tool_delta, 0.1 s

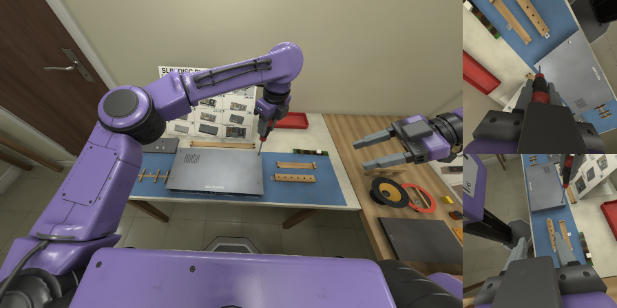R 344 331 227, -70 71 5, 7 0 100, 55. L 117 383 368, -1 100 0, -80 0 -60, 30. Base. Head 2 55. Camera 589, 0 82 57, 100 0 0

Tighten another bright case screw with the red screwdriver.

R500500500 L499501501501500586491 B500500500
